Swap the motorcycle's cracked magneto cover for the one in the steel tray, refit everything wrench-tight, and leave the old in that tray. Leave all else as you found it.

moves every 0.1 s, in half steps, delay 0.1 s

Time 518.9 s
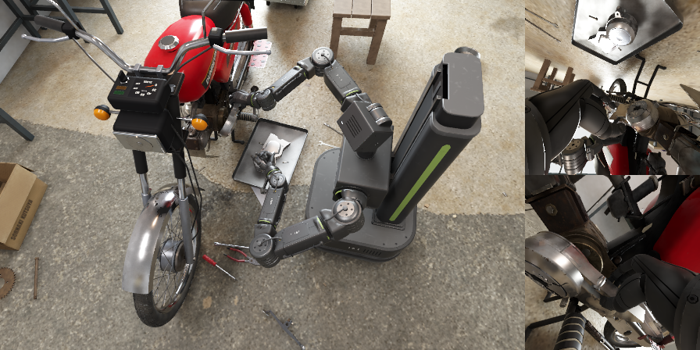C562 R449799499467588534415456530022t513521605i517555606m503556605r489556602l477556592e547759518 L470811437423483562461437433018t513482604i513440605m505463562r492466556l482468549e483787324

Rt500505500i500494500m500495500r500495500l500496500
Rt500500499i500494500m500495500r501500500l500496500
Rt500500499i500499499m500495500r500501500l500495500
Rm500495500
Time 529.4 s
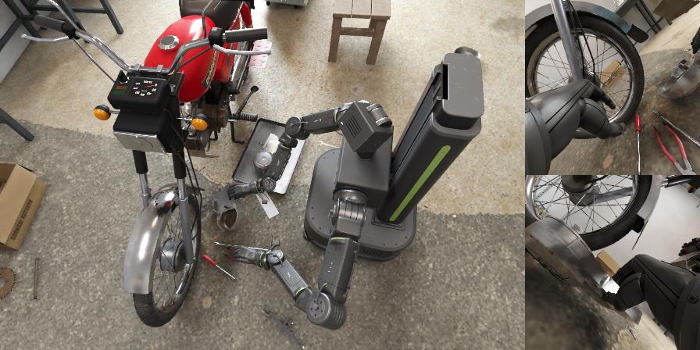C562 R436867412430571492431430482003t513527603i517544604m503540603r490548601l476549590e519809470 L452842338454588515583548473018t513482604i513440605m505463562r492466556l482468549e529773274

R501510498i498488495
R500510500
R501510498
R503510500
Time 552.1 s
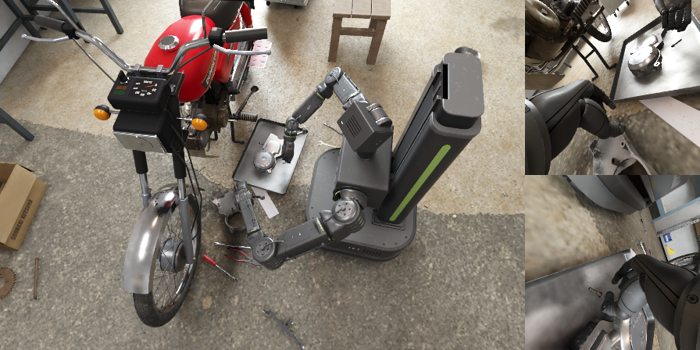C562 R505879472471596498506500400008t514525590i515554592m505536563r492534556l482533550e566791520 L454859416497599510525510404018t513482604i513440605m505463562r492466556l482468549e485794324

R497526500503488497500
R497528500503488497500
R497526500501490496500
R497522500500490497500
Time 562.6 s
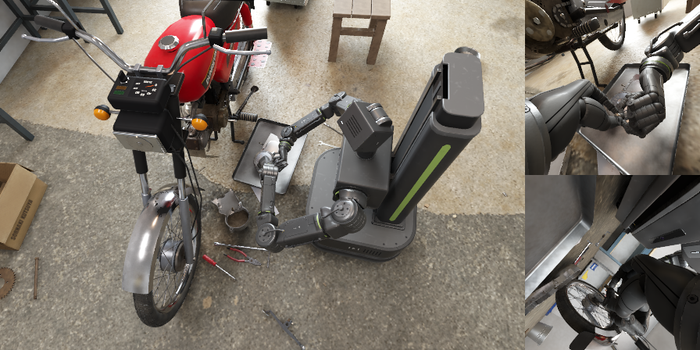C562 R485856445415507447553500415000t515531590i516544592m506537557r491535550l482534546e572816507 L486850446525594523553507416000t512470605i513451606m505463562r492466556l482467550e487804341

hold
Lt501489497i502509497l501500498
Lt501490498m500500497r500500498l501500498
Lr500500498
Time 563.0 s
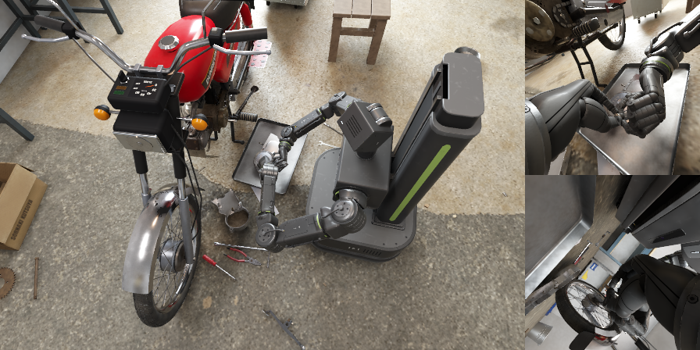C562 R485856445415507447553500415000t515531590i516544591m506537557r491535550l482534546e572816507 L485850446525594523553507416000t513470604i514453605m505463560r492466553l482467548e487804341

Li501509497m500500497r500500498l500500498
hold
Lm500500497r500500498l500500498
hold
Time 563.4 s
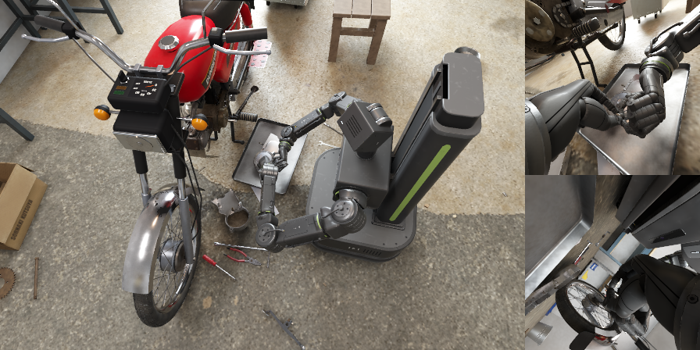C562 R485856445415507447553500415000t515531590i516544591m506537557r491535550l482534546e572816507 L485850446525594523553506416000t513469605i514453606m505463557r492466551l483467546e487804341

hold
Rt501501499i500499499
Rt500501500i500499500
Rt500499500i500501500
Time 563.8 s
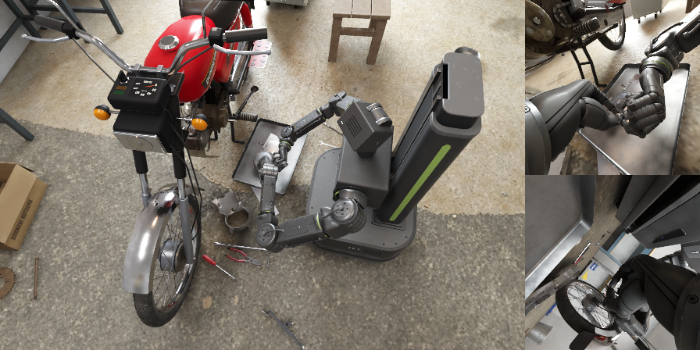C562 R485856445415507447553500415000t515530590i516544591m506537557r491535550l482534546e572816507 L485850446525594523553506416000t513469605i514453606m505463554r492466549l482467545e487804341

Rt500498500i500502500 Lm500499500r499499499l500499499
Rt500497500i500503500
Rt500497500i500504500
Rt500496500i499507500m500500502r500500502l500500501
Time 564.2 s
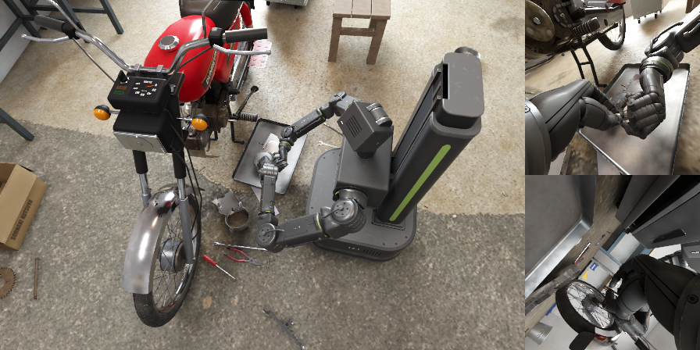C562 R485856445415507447553500415000t515529591i516545591m506537557r491535550l482534546e572816507 L485850446525594523553507416000t513469605i514453606m505463554r491466549l482466544e487804341

Rt500498500m500499504l500499502 Lt501493498i500507498r500499500
Rm500499504l500499503 Lt501494498i500506498m500501501r500499501l500500501
Ri499502500m500500503r500500502 Lm500501502
Rm500500502 Lr500500502l500500502
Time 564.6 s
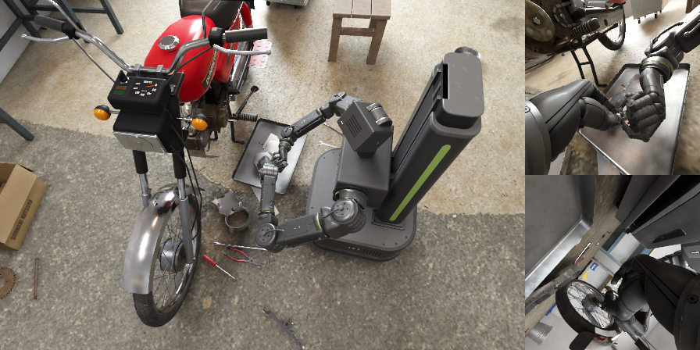C562 R485856445415507447553500415006t515526591i515552591m506536560r491535552l482533548e572816507 L485850446525594523553507416000t513469605i513452606m505463555r491465549l482466544e487804341

Rl500500501 Lm500500502
Rr500500501l500500501
hold
Rr500499501
hold
R502498501
R507498504r500499501
R515498508t500499500i500501500
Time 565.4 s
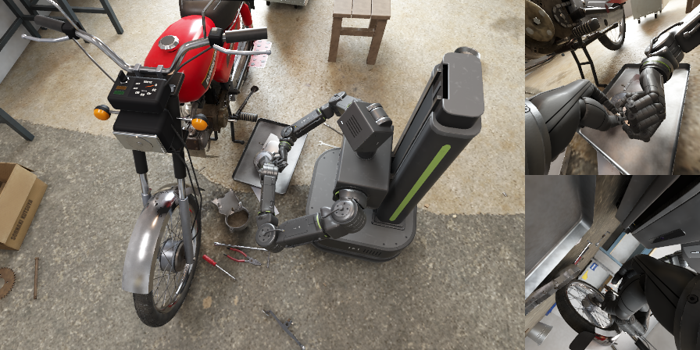C562 R485856445415507447553500415007t515526591i515553591m506536562r492534555l482533550e572815507 L485850446525594523553507416000t513469605i513453606m505463557r491465551l482466546e487804341

R524496515
R533494523500498500500 L498498499
R544484547500494500500 L481500497500496500500
R555476567500488500500 L464504495497490500500
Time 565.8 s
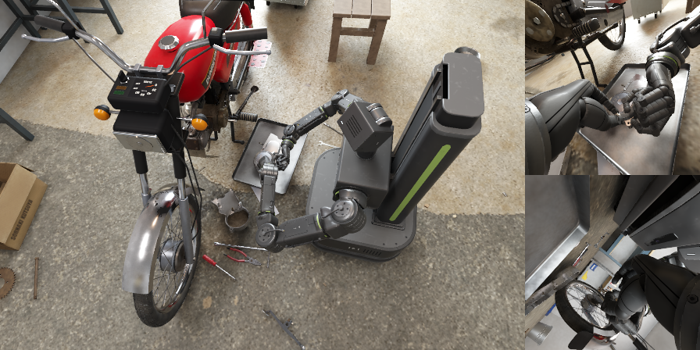C562 R489855448416507447553500415008t515525591i515554591m506536562r492534556l482533550e575814508 L485850446525594523553507416000t513469605i513453606m505463557r491465551l482466546e487804341

R564468585500484500500 L465512501496478502500
R567466593500480500500 L478520507493466502500
R567464596500480500500 L494524513493458502500e520534528
R565464596500480500500 L502524515493454502500e522536535
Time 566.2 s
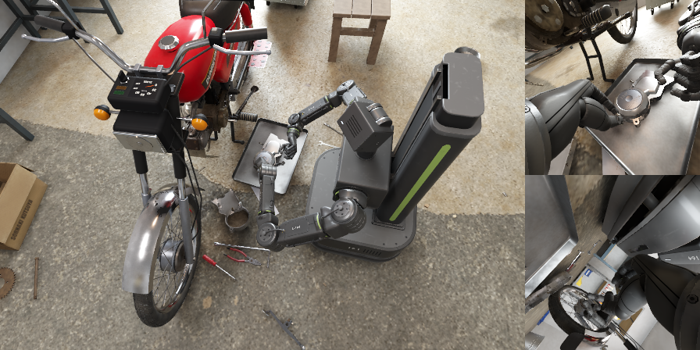C562 R500851462421507439561500421008t515525591i515554591m506536562r492533556l482533550e581805514 L480852446521595523564504423000t513469605i513453606m505463557r491465551l482466546e487806342

R556468581500482500500 L507524519493454502500t500492498i501507498
R543476564500486500500 L510524519493454502500m500500499
R525486538 L508524518493454502500t500491497i501508497r500500499l501500499
L508526518493454502500t500491497i501510497m500500498r500500498
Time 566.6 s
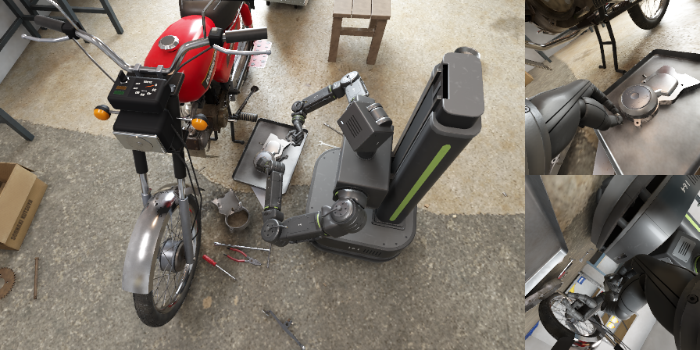C562 R509846474427508433568500426008t515525591i515554591m506536562r492533556l482533550e584797519 L481856449515596524580502440000t513469605i513452606m505463557r491465551l482466546e491812349

R505496504 L508530521492454501500l500500498
L509534524492456501500i502509497
L509540524493464502500r500499499
L504544522495472503500
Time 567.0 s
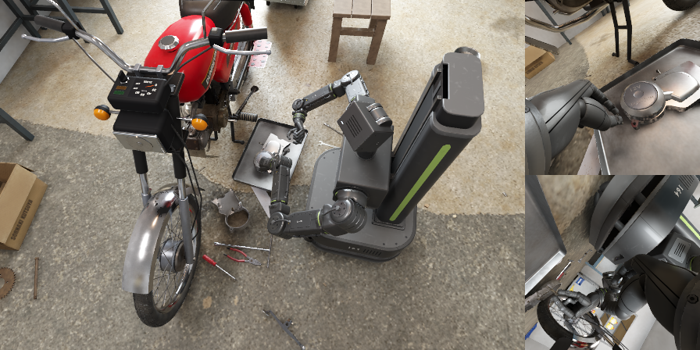C562 R510845477428507431569500427008t515525591i515554591m506536562r492533556l482533550e585796519 L482862453508597522594500467000t513469605i514453606m505463555r492465549l482466544e497818358

L500542518497482503500t500494498i500506498l501500501e521510537
L498538514i500506498m500500501r500501501
L498530511r500501502
L498522509t501493498m500500502l500500501
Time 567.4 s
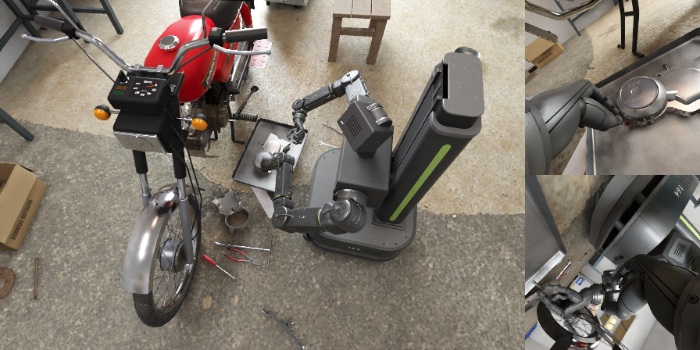C562 R510845477428507431569500427008t515525591i515554591m506536562r492533556l482533550e585796519 L482870456505598521597500476000t513470605i513453606m505463555r492465549l482466545e502820365

L499512504
hold
hold
hold
hold
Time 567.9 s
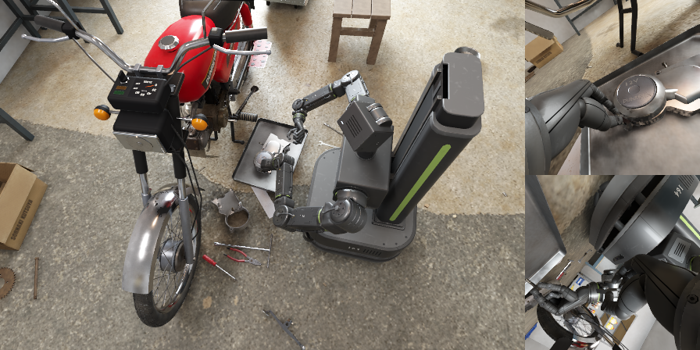C562 R510845477428507431569500427008t515525591i515554591m506536562r492534556l482533550e585796519 L482872457505598521597500476000t513470605i513453606m505463557r492465550l482466545e503821366

L500500503
L500502506
L500506506
L500510503
hold
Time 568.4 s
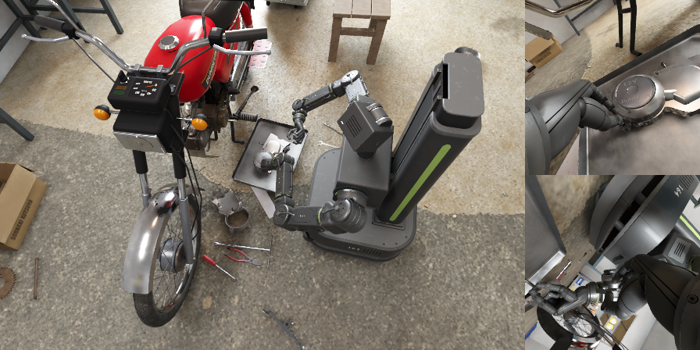C562 R510845477428507431569500427008t515525591i515554591m506536562r492534556l482533550e585796519 L482873458505598521597500476000t513470605i513453606m505463557r492465550l482466545e503821367

L500504500
hold
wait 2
L500502500
L500504500
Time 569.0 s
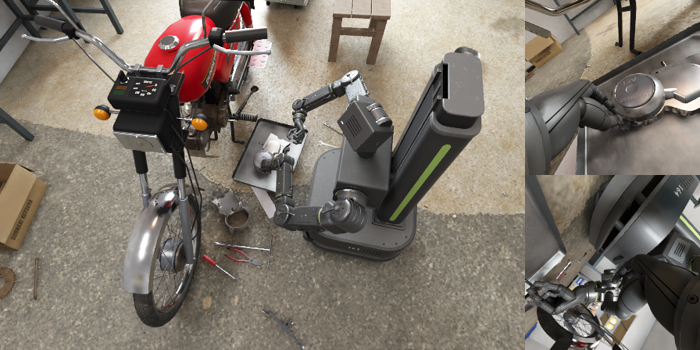C562 R510845477428507431569500427008t515525591i515554591m506536562r492533556l482533550e585796519 L482874458505598521597500476000t513470605i513453606m505463557r492465550l482466545e503821367

L500508500
L500512500
L501514498
L501516498
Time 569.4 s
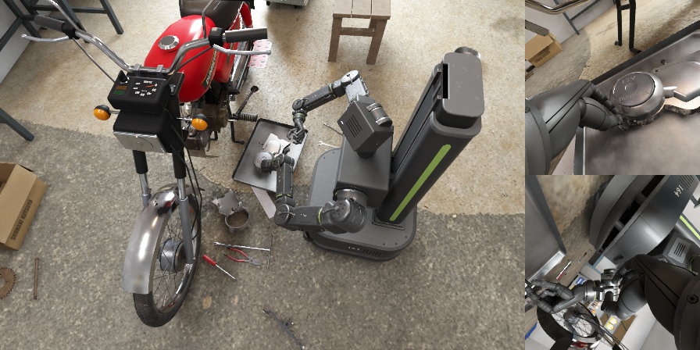C562 R510845477428507431569500427008t515525591i515554591m506536562r492533556l482533550e585796519 L482876458505598521597500476000t513470605i513453606m505463557r492465550l482466545e504821367

hold
L500506500
hold
hold
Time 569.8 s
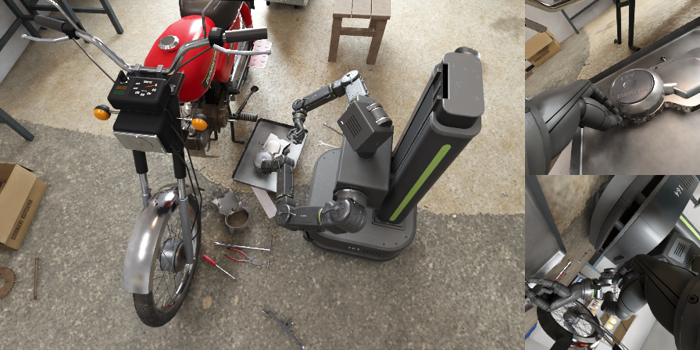C562 R510845477428507431569500427008t515525591i515554591m506536562r492533556l482533550e585796519 L482877458505598521597500476000t513470605i513453606m505463557r492465550l482466545e505822368

hold
Lt500495499i501505499
Lt500498500i500502500
Lt500501500i500499500
Lt500501500
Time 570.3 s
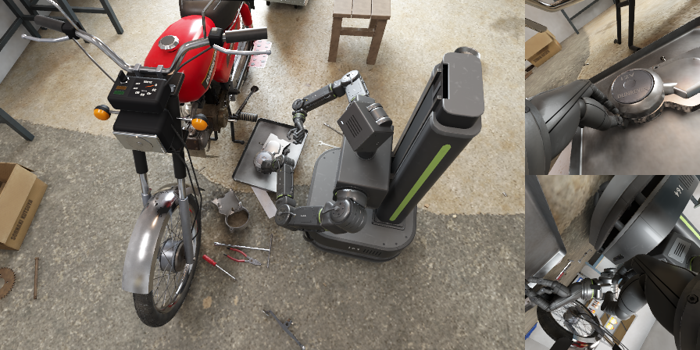C562 R510845477428507431569500427008t515525591i515554591m506536562r492534556l482533550e585796519 L482877458505598521597500476000t513470605i513453606m505463557r492465550l482466545e505822368

Lt500502499i500498499
Lt500502500i499497500
Lt500503500i499495500
Lt500502500
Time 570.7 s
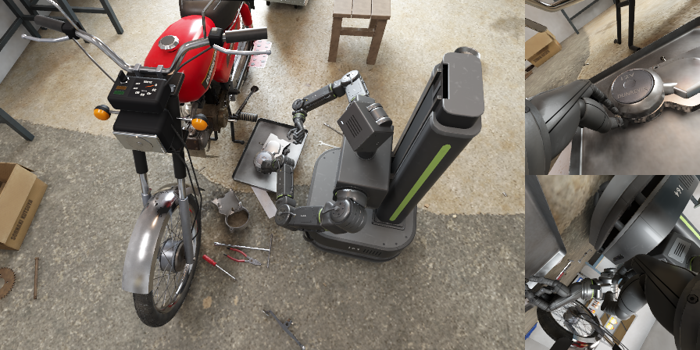C562 R510845477428507431569500427008t515525591i515554591m506536562r492534556l482533550e585796519 L482877458505598521597500476003t513473605i513452605m505463557r492465550l482466545e505822368

Li499495500
Li499495501
hold
hold
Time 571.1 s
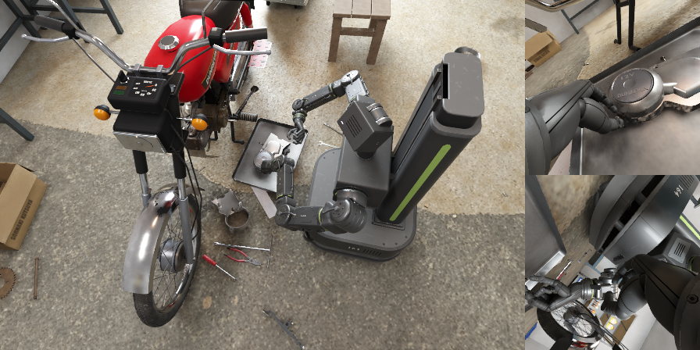C562 R510845477428507431569500427008t515525591i515554591m506536562r492533556l482533550e585796519 L482877458505598521597500476006t513474605i513448605m505463557r492465550l482466545e505822368

hold
L500488500i500498500
R499500502 L498474499500502500500t500502500i499495500m500500501r500500501l500500501
R495502503501504493500 L494454498501506498500m500500502r500501502l500501502
R489506506500510484500 L490442494501512498500i500499500r500501504l501501502e469478481
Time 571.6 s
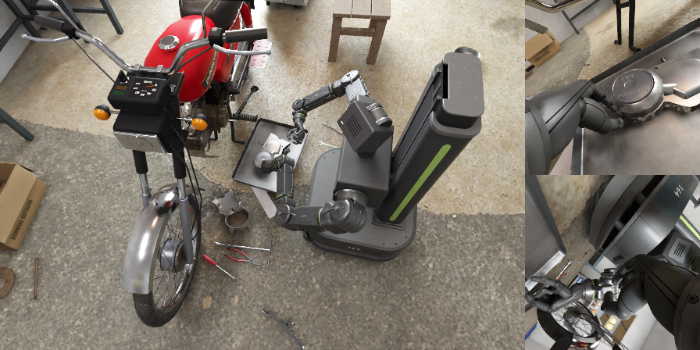C562 R510845477428507431569500427008t515525591i515554591m506536562r492533556l482533550e585796519 L482877458505598521597500476007t513474605i513446606m505463557r492465550l482466545e504822367

R482510511502518473500 L479444487504524498500i500502500m500500502l501501502
R477514514503522466500 L469452481506536500500m500500502l501501502
R474516514505524461500 L461462474507544498500i500502499r500500502
R473516516505526461500 L458466472507548498500m500500502l500500501
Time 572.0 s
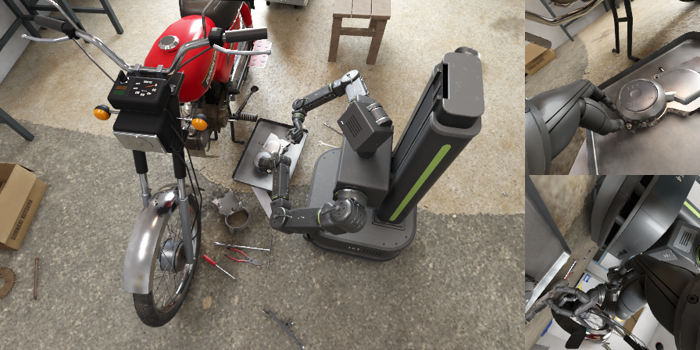C562 R508847478425515436564494423008t515525591i515554591m506536562r492533556l482533550e585795520 L480868456507597522595500468010t513476605i512444606m505463559r492466554l482467548e499818362

R473516516506526460500 L458470472507548498500l500500501
R473516516506526460500 L458470472507548498500
R471516515506526460500 L456470472507548498500m500500501
R470516516505526461500 L456470472507548498500e458440463
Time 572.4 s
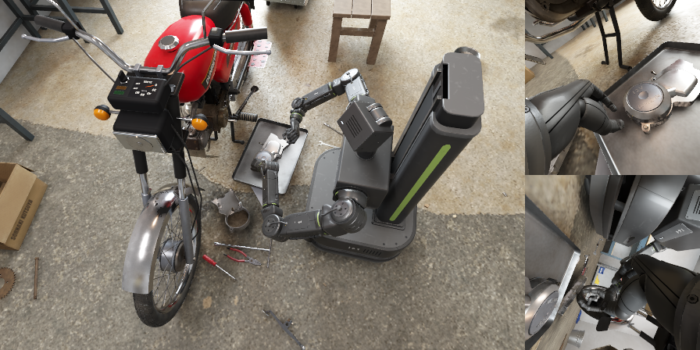C562 R503851481422535448549483415008t515525591i515554591m506536562r492533556l482533550e584794520 L473863452514596522582501443009t513476605i513446605m505463562r492466556l482468550e492812352

R470516516505526461500 L456470472507548498500
R470516516505526461500 L457468473507548498500
R470516516506526460500 L457468473507548498500
R470518516506526460500 L457468473507546498500
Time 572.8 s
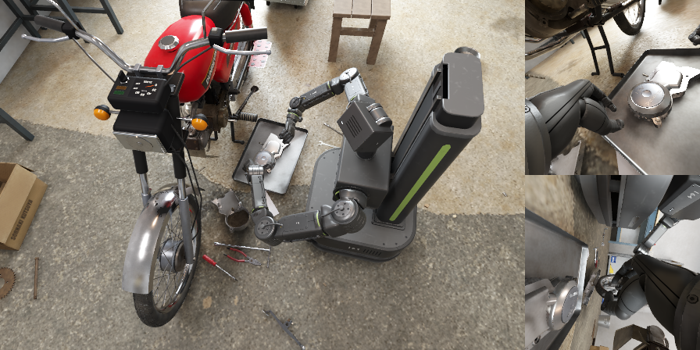C562 R498855485426556462528475407008t515525591i515554591m506536562r492533556l482533550e582793521 L465857446522595520560503420009t513476605i513445605m506463562r492466556l482468550e485802347

R470516516506526460500 L464474477507540498500
R470518516505526461500 L473478482507532498500
R470516516505526461500 L485486490506520500500
R467516516505526461500 L494492495503510500500
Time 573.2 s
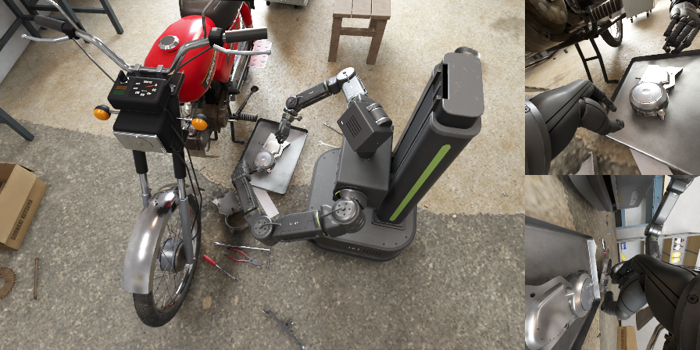C562 R493859488437574475508474404008t515525591i515554591m506536562r492533556l482533550e579792521 L459853442528594518540505408009t513476605i513445605m506463562r492466556l482468550e483798346

R467516516506526460500
R467518516506526460500
R467518516506526460500
R467518516506526460500
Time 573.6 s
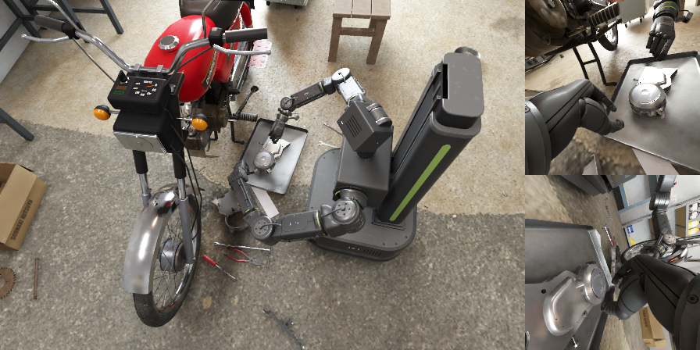C562 R488863491453587485488477403008t515525591i515554591m506536562r492533556l482533550e573793520 L458852442529594518536506407009t513476605i513445605m506463562r492466556l482468550e483798346

R467518516506526460500
R466518518506526460500
R466522518505528461500e437498487
R463526521505526461500
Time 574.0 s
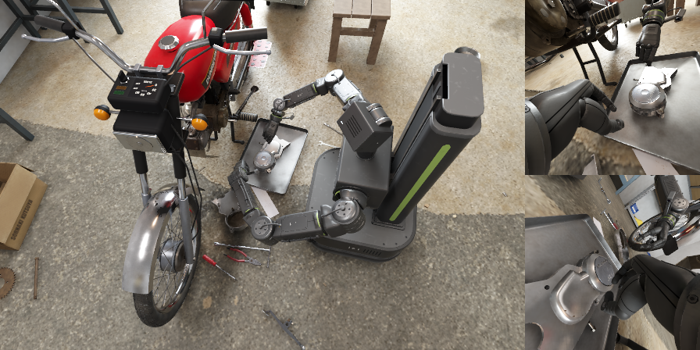C562 R484866493470595493471484406008t515525591i515554591m506536562r492533556l482533550e564793519 L458852442529594518536506407009t513476605i513445605m506463562r492466556l482468550e483798346

R458536524506526463500
R454544529505522467500
R454552529504516477500
R461552527
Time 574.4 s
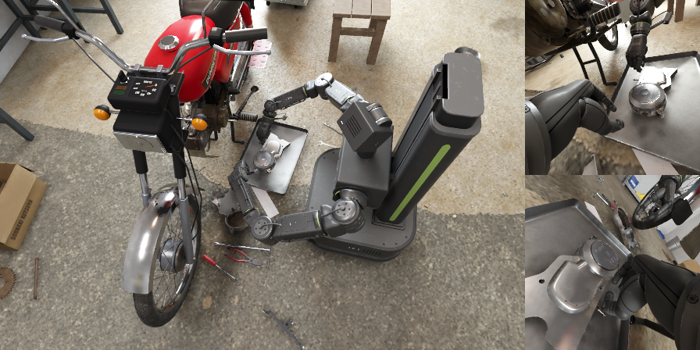C562 R477873498495600498453496412008t515525591i515554591m506536562r492533556l482533550e552794515 L458852442529594517536506407009t513476605i513445605m506463562r492466556l482468550e483798346

R469546520
R478534516503500500500
R486520509
hold
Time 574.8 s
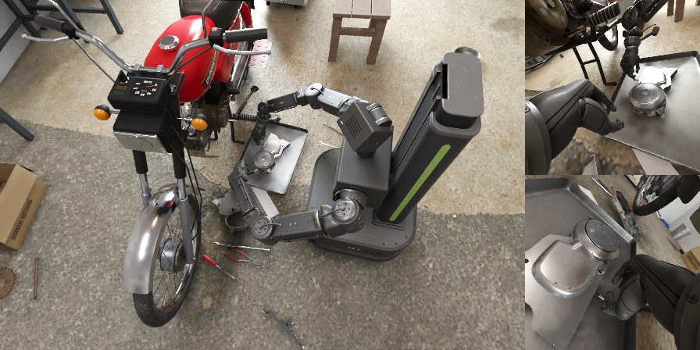C562 R471881502500600499450499414008t515525591i515554591m506536562r492533556l482533550e541800506 L458852442529594517536506407009t513476605i513445605m506463562r492466556l482468550e483798346

hold
hold
hold
R507506501499502504500
R510512504498504509500
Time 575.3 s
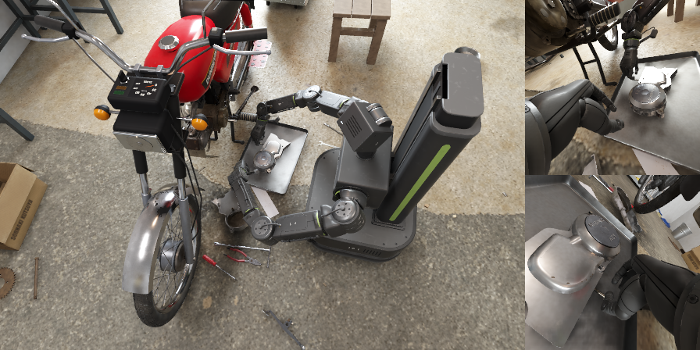C562 R470882503500600500450500413008t515525591i515554591m506536562r492533556l482533550e540801505 L458852442529594518536506407009t513476605i513445605m506463562r492466556l482468550e483798346

R511520502498504509500
R507520501499504507500
R504522501
R503522500
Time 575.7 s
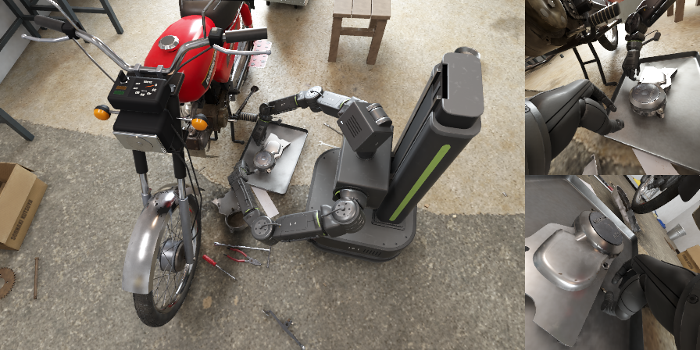C562 R471885503496600499448497415008t515525591i515554591m506536562r492533556l482533550e542803505 L458852442529594518536506407009t513476605i513445605m506463562r492466556l482468550e483798346

R501514498500500500500
hold
R500500500
hold
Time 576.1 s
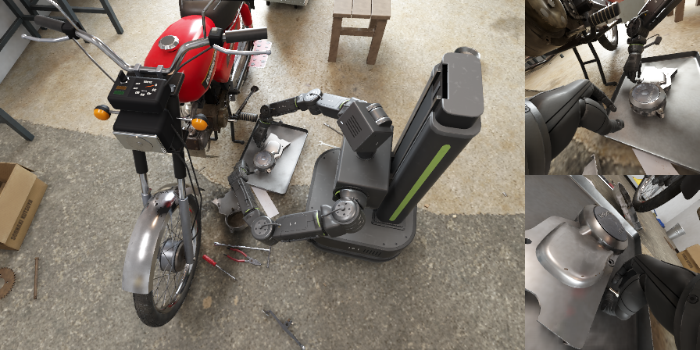C562 R472888503495600498448496415008t515525591i515554591m506536562r492533556l482533550e541805503 L458852442529594518536506407009t513476605i513445605m506463562r492466556l482468550e483798346

hold
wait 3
R500500500
R500502500
R498506499
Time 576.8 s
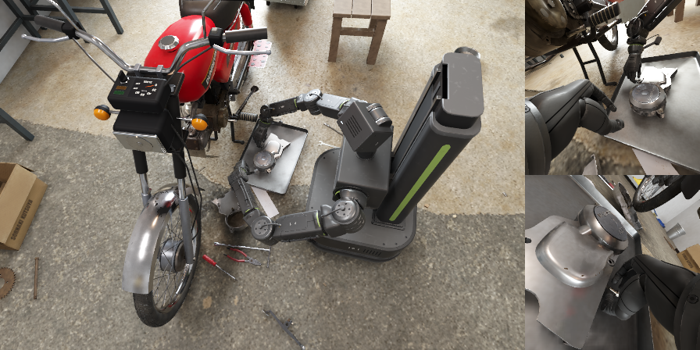C562 R472888503495600499448496415008t515525591i515554591m506536562r492533556l482533550e541805503 L458852442529594518536506407009t513476605i513445605m506463562r492466556l482468550e483798346

R498506499
R500508500
R500506500
R501506498
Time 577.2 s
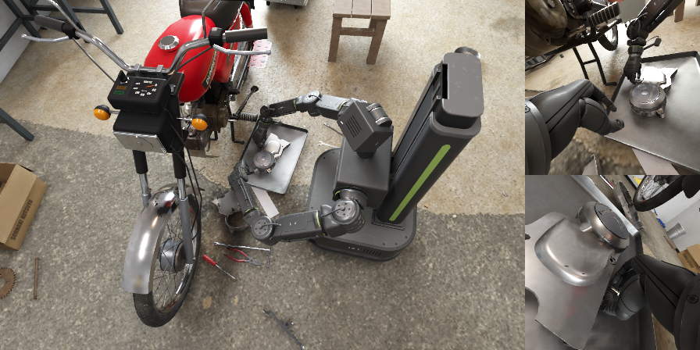C562 R471889503495600498448496415008t515525591i515554591m506536562r492533556l482533550e539806501 L458852442529594518536506407009t513476605i513445605m506463562r492466556l482468550e483798346

R501498498
hold
hold
R500498500
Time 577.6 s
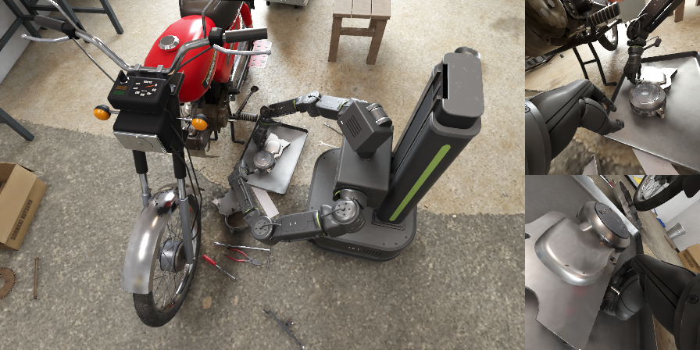C562 R471890503495600499448496415008t515525590i515554591m506536562r492533556l482533550e539806501 L458852442529594518536506407009t513476605i513445605m506463562r492466556l482468550e483798346

Rt500499501
hold
Rt499503500i500497500
Rt500505500i501495500
Rt500504500
Ri500495500
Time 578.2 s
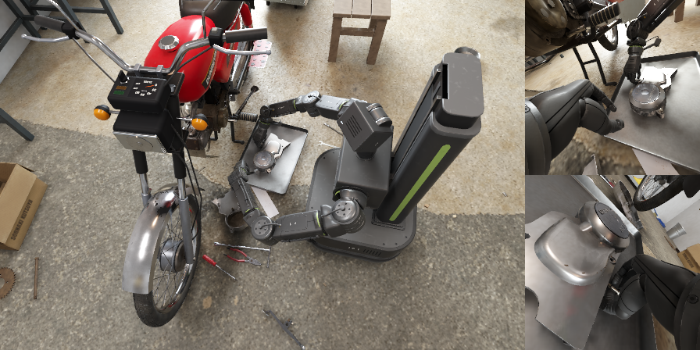C562 R471890503495600499448496415005t514527590i515552591m506536562r492533556l482533550e539806501 L458852442529594518536506407009t513476605i513445605m506463562r492466556l482468550e483798346

Rt500501500i500495500
Rt500502500
R501500498t500503500i501496500
Rt500504500i501496500
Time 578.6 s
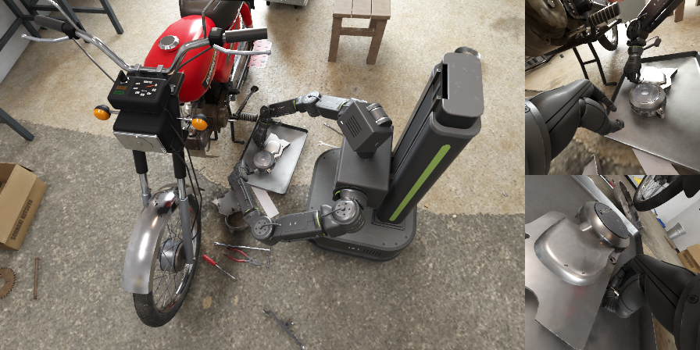C562 R471890503495600499448496415000t515530590i516546591m506536562r492533556l482533550e539806501 L458852442529594518536506407009t513476605i513445605m506463562r492466556l482468550e483798346

Rt500500499i500499499
Rt500503498i500497498m500500498r500500498l501500499
Rm500500497l501500498
Ri501496499r500500497
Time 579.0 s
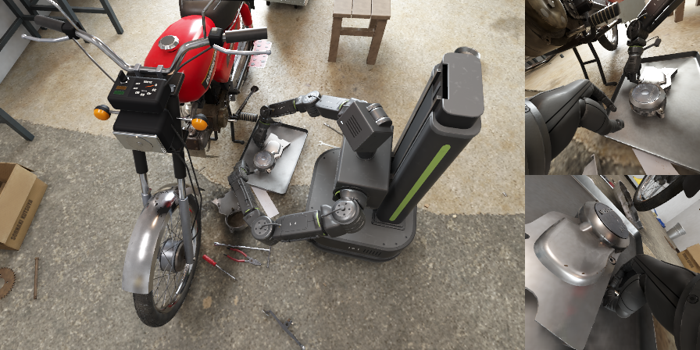C562 R471890503495600499448496415000t514531590i516545591m506536562r492533555l482533550e539806501 L458852442529594518536506407009t513476605i513445605m506463562r492466556l482468550e483798346

Rm500500497l501500498
Rt501503499m500500497r500500498l500500498
Rt501504499r500500498
Rm500500497r500500498l500500498
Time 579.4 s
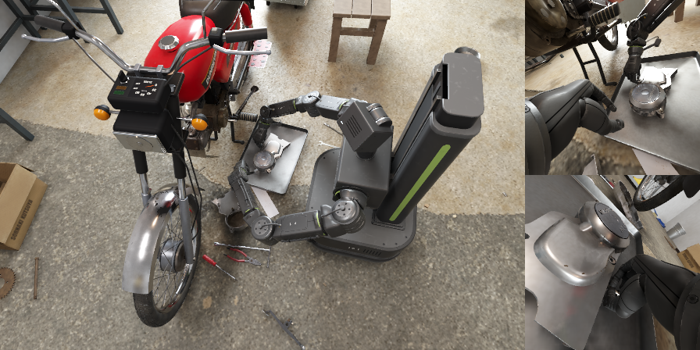C562 R471890503495600498448496415000t514531590i516544591m506537558r492533553l483533547e539806501 L458852442529594518536506407009t513476605i513445605m506463562r492466556l482468550e483798346

hold
Ri500497498r500501498l500501498
R500498500
R500496500
R500494500
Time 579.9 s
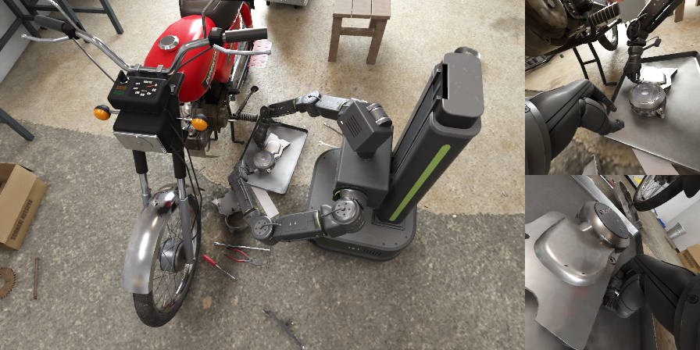C562 R471890503495600499448496415000t515531590i516544591m506537555r492534550l482534544e539806501 L458852442529594518536506407009t513476605i513445605m506463562r492466556l482468550e483798346

R499486502m500501499r500501499l500501500
R497478503
R497466503
R496456505
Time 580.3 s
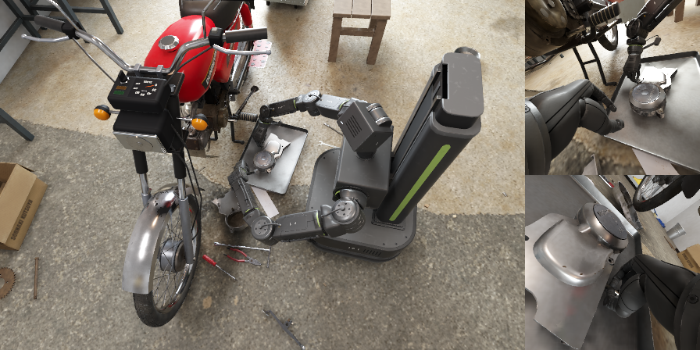C562 R471889503495600499448496415000t515531590i516544591m506537554r492535549l482534544e540805502 L458852442529594518536506407009t513476605i513445605m506463562r492466556l482468550e483798346

R496458502
hold
R500488500
hold
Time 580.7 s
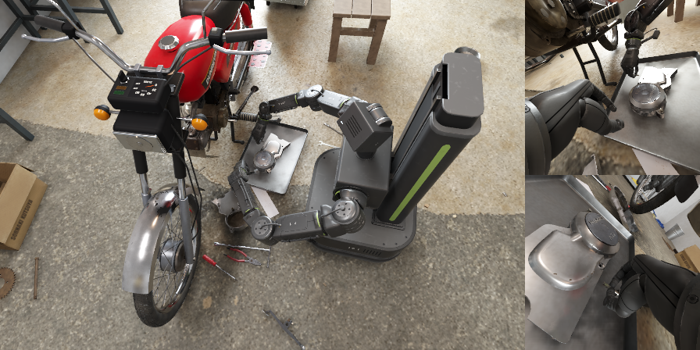C562 R470882504495600499448496415000t515531590i516544591m506538554r492535549l482535544e542802506 L458852442529594518536506407009t513476605i513445605m506463562r492466556l482468550e483798346

hold
hold
R509490492501496508500
R522482484501490517500
R535472475500484527500
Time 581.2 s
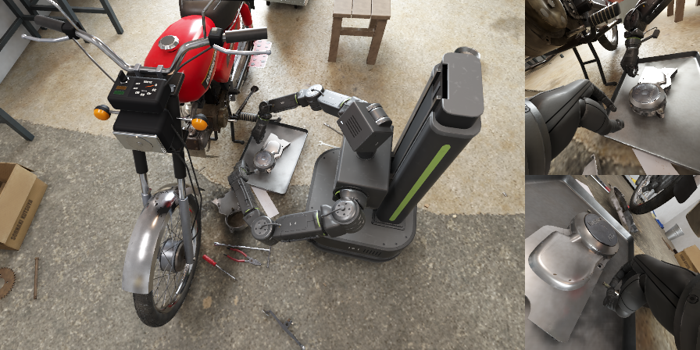C562 R471882504495600499448496415000t515531590i516544591m506538554r492535549l482535544e543801507 L458852442529594518536506407009t513476605i513445605m506463562r492466556l482468550e483798346

R542466467499482534500
R543464463500480540500
R540466458500478540500
R532470454501476541500
